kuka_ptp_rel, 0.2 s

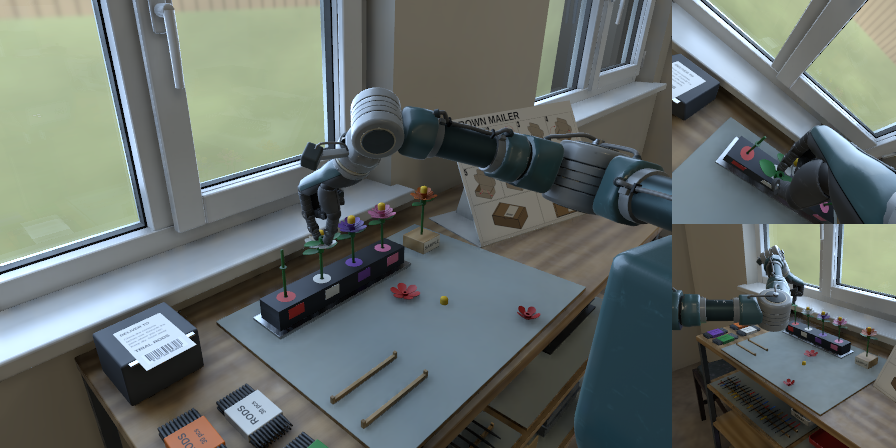R joints 83 16 -71 90 53 -85 52, 601 88 981, -1 0 -100, 96 29 -1, 1, tips 15 35 124, 16 58 126, 7 43 69, -10 41 61, -22 40 55. Torso joints 618. Base. Camera -43 375 1329, 82 -40 -42, -45 -89 -3

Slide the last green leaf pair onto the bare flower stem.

PTP_REL {A1 1.00, A2 -5.94, A3 -0.27, A4 -9.09, A5 -0.72, A6 2.08, A7 -2.39}
GRIP(0.4)
SET_thumb({thumb_x 0.8, thumb_y 1.1, thumb_z 0.4})
SET_ring({ring_x 0.1, ring_y -0.2, ring_z -1.0})
SET_little({little_x 0.7, little_y 0.0, little_z -0.9})
